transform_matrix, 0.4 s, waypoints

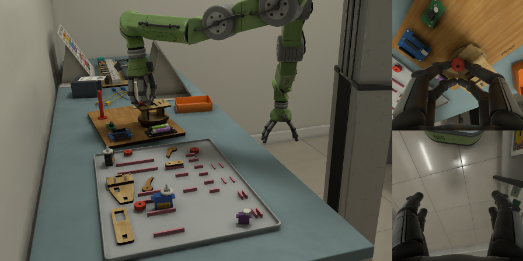R 70 -458 601, 0 0 -100, 99 13 0, 126, tips 18 -74 147, 18 74 147, -18 74 147, -18 -74 147. L 588 0 924, -8 3 -100, -30 -95 0, 21, tips 19 19 147, 18 -18 146, -18 -8 143, -18 7 143. Base. Camera 314 1283 1314, 8 -93 -36, -100 -7 -3
right matrix: -0.131 0.991 0.000 0.070 0.991 0.131 0.002 -0.458 0.002 0.000 -1.000 0.601; gripper: 0.126; thumb: 0.018 -0.074 0.147; index: 0.018 0.074 0.147; middle: -0.018 0.074 0.147; ring: -0.018 -0.074 0.147
left matrix: 0.949 -0.303 -0.083 0.588 -0.302 -0.953 0.025 0.000 -0.087 0.001 -0.996 0.924; gripper: 0.021; thumb: 0.019 0.019 0.147; index: 0.018 -0.018 0.146; middle: -0.018 -0.008 0.143; ring: -0.018 0.007 0.143
base: 0.000 0.000 0.000

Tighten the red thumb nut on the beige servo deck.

right matrix: -0.131 0.991 0.000 0.071 0.991 0.131 0.002 -0.458 0.002 0.001 -1.000 0.601
left matrix: 0.949 -0.303 -0.085 0.589 -0.302 -0.953 0.026 -0.001 -0.089 0.001 -0.996 0.950; gripper: 0.036; thumb: 0.019 0.027 0.147; index: 0.018 -0.026 0.146; middle: -0.018 -0.023 0.146; ring: -0.018 0.023 0.146
